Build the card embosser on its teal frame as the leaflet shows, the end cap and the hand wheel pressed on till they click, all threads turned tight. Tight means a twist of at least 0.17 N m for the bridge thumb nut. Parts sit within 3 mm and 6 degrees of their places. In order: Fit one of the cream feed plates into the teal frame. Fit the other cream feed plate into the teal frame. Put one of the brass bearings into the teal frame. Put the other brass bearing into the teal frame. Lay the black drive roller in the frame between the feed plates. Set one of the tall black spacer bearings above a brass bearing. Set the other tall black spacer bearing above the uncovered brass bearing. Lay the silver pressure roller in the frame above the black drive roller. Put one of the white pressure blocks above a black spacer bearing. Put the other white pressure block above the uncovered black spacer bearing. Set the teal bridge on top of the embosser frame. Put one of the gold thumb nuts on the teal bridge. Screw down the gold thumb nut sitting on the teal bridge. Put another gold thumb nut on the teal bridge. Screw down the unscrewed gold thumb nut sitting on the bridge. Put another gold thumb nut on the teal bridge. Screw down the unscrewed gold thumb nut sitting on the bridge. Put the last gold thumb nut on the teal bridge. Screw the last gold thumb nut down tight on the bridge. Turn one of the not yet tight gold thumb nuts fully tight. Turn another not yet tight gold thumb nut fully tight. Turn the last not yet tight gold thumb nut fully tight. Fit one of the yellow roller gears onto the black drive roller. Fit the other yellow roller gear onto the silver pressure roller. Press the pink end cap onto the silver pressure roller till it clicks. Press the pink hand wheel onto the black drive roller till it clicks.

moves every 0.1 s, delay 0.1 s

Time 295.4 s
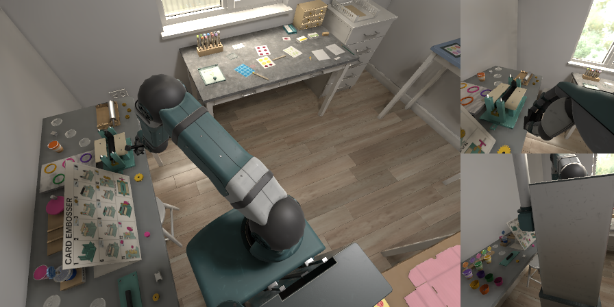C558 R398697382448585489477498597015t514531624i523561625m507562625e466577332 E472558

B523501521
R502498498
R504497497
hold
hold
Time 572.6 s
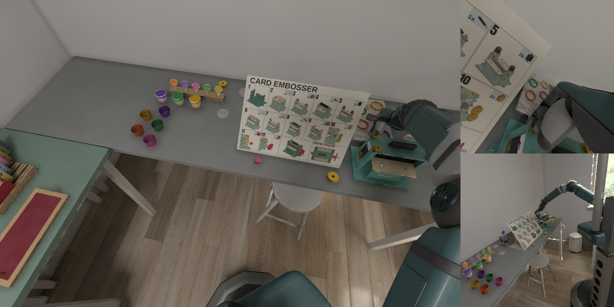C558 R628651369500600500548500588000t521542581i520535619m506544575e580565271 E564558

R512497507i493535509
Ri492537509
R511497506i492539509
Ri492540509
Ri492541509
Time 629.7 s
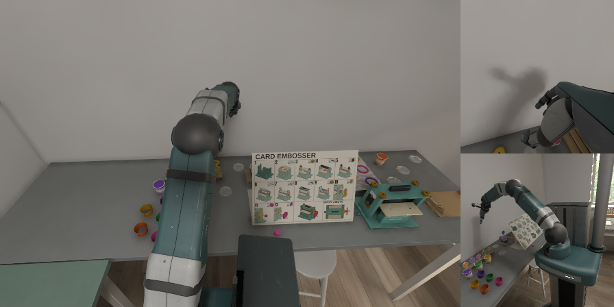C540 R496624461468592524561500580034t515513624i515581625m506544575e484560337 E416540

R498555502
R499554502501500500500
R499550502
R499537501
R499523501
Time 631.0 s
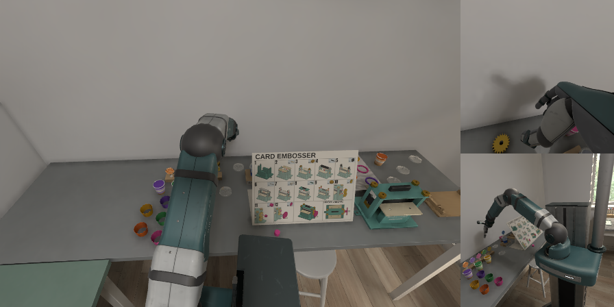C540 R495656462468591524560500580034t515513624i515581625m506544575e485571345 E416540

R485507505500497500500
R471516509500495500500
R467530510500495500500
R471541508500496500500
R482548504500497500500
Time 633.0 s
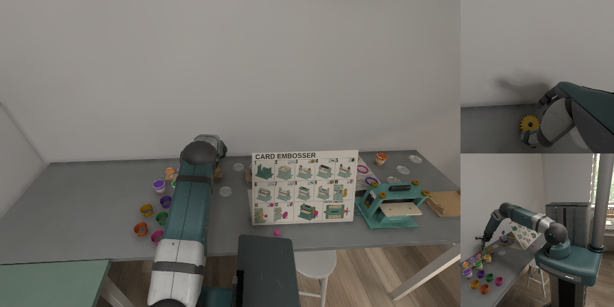C540 R481686466466592522554500584034t515513624i515581625m506544575e480591356 E416540

R500517500
R500514500
R500508500
hold
hold
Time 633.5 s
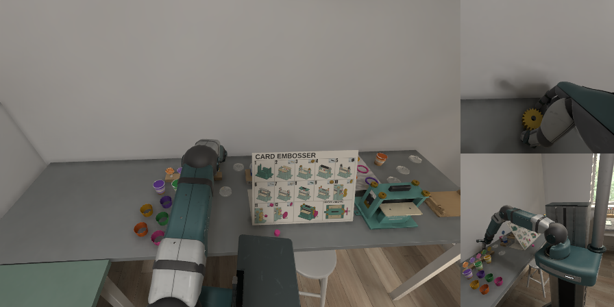C540 R481693466466592522554500584034t515513624i515581625m506544575e480595357 E416540

Rt500506500i500495500
hold
Ri500495500
Rt500504500i500495500
Rt500504500i500495500
Rt499504500i499495500
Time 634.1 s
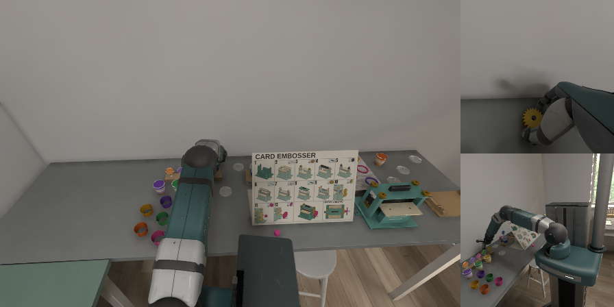C540 R481693466466592522554500584026t516518624i515575626m506544575e480595357 E416540

Rt499504500i500495500
Rt499502499i500497499
Rt500508498i501491498m500500498
Rt501514497i502486496m500500497
Rt501516497i502485497m500500497
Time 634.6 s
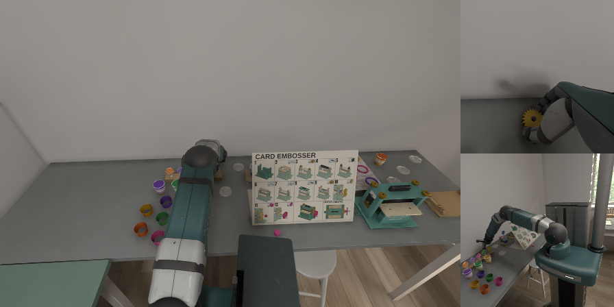C540 R481693466466592522554500584022t516520624i515571625m506544574e480595357 E416540

Rt500511498i501490498m500500497
Rt500506499i500495499m500500497
Rm500500497
Rm500500497
R501498500m500500497
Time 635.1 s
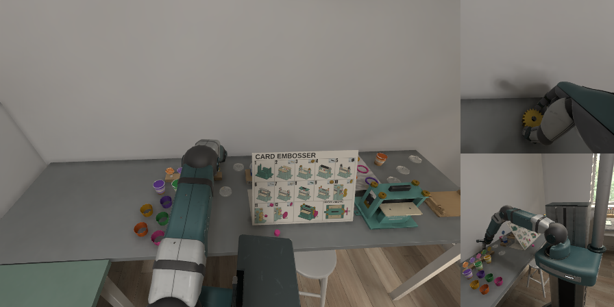C540 R481693466466592522554500584022t516520624i515571625m506544569e480595357 E416540

R501488501
R500475501m500500497
R500467500
R500463499
R501463498
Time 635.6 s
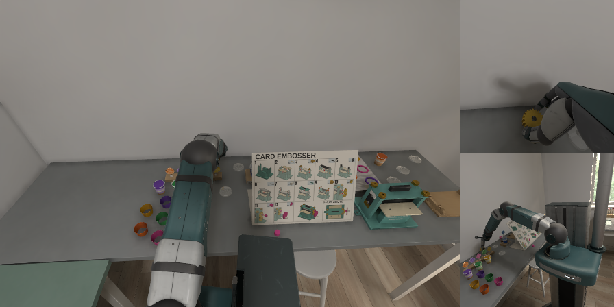C540 R481682466466592522554500584022t516520624i515571625m506544565e480589355 E416540

R501463497
R503464493
R505466489500501500500
R507469484
R508472480499502500500
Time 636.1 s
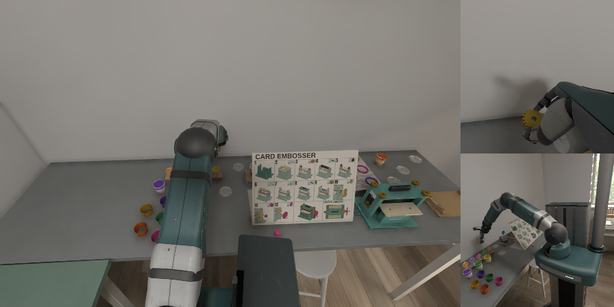C540 R483664463466591522555499584022t516520624i515571625m506544564e480576349 E416540

R510475475499502500500
R511479472500502500500t500508499i501492499m500501499
R511482470500502500500t500507499i501493499
R511484469499503500500t500506499i501494499
R511485469499503500500t500507499i501493499
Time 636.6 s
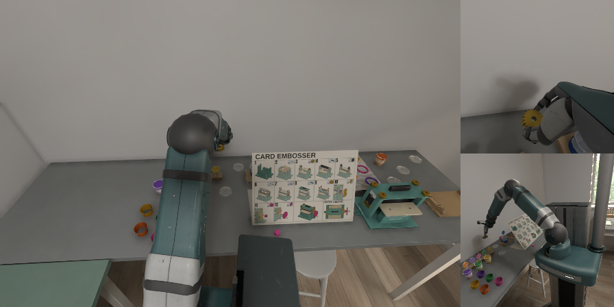C540 R489651447467591524559500581022t516520624i515571625m506545563e482558335 E416540

R511485469t500509499i501491498
R510485468500502500500t501510499i501490498
R510485467499503500500t501512498i501488497m500500499
R509485468499503500500t501514497i501487497
R509485468499503500500t501515497i502485497
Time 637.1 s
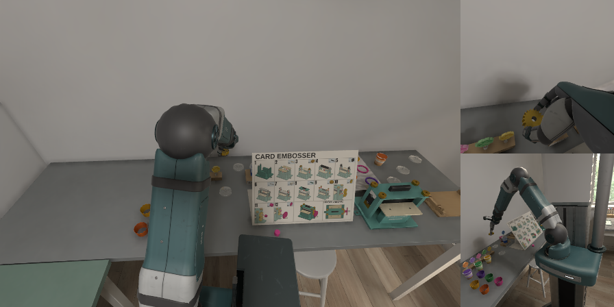C540 R494644432468591525562500578022t515521624i515570625m506545563e482548324 E416540

R508484468
R507484467500502500500
R507485467500503500500
R507485467499503500500
R506485468499503500500
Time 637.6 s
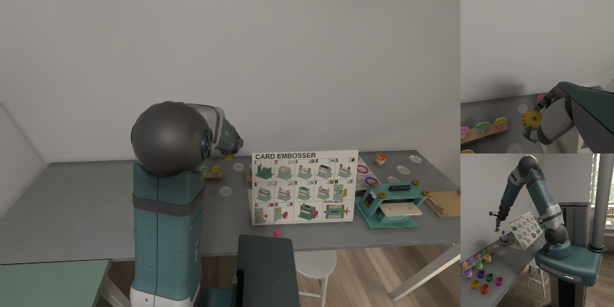C540 R498636414470591527566500575021t516521624i516570625m506545563e481540307 E416540

R505485468499503500500
R505485467499503500500
R505485468
R504487473500502500500
R503490479500502500500
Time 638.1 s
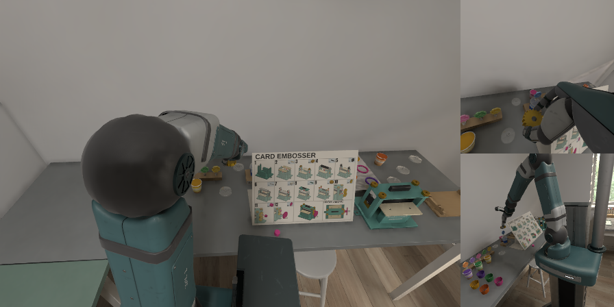C540 R500627396471591528570500572021t516521624i516570626m506545563e477534287 E416540

R501495489
R500499497
hold
hold
hold
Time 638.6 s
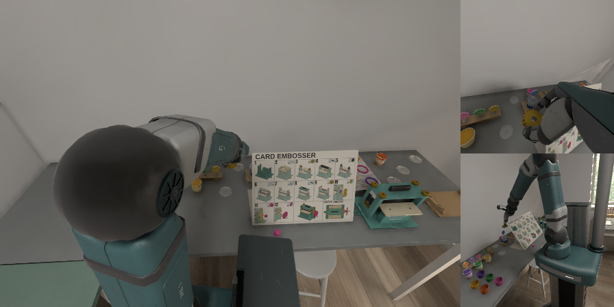C540 R501626393471592528570500571021t516521624i516570626m506545563e476533283 E416540

B496500500
B490500500
B482500500
B474500501
B466500501
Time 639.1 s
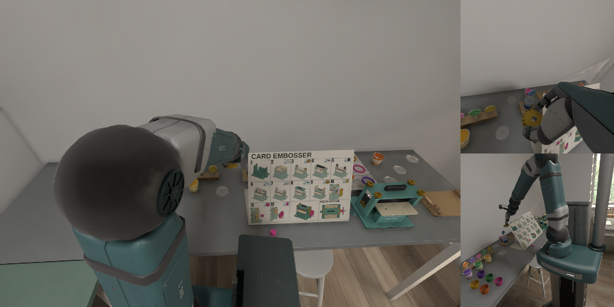C540 R501626393471592528570500571021t516521624i516570626m506545563e475533283 E416540

B460500502
B454500502
B448500502
B443500501
B438500501
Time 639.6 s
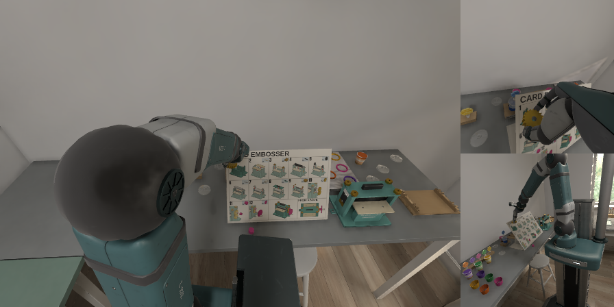C540 R501626393471592528570500571021t516521624i516570626m506545563e474533284 E416540

B434500501
Rt502515497 B431500501
B429500501
B427500501
B426500501
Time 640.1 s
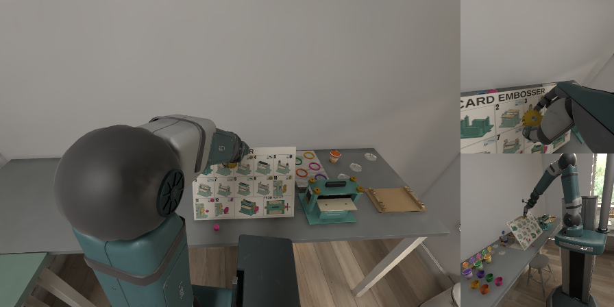C540 R501626393471592528570500571021t516521624i516570625m506545563e473533284 E416540

B426500501
B427500501
B429500500
B432500500
B435500501
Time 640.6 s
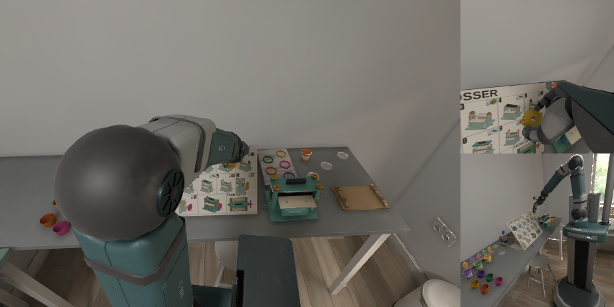C540 R501626393471592528570500571021t516521624i516570625m506545563e472533284 E416540

B439500501
B444500501
B449500500
B455500500
B462500500
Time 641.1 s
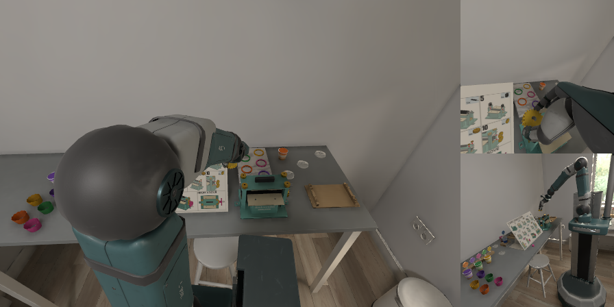C540 R501626393471592528570500571021t516521624i516570625m506545563e474533284 E416540

B469500501
B476500501
B483500500
B491500500
B498500496
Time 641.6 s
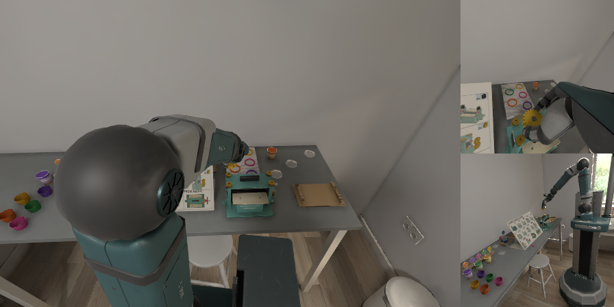C540 R500626393471591528570500571021t516521624i516570625m506545563e475533283 E415540

B501500485
B500500468
R502500499 B500500452
B500500441
R500499500 B500500433
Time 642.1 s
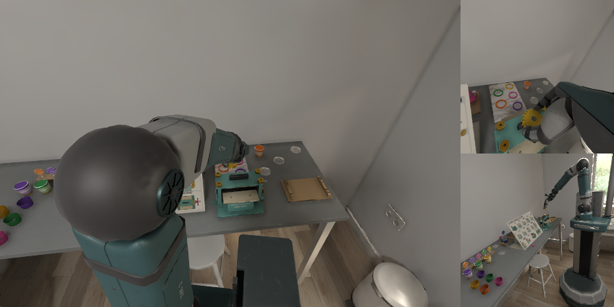C540 R501626393471592528571500571021t516521624i516570625m506545563e476533283 E415540

B500500429
B500500428
B500500432
B500500440
B500500451
